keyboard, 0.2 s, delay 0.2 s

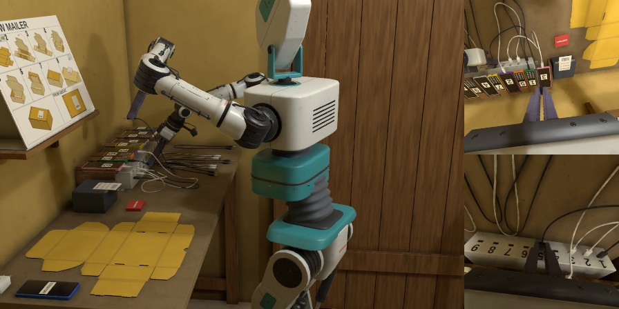R -333 656 1973, -54 84 7, -13 0 -99, 15. L -353 411 1741, -48 88 6, -12 0 -99, 8. Base. Camera 703, 0 31 95, 100 2 0

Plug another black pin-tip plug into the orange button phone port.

R> d6 f2 s1 l1 x15 L> x8
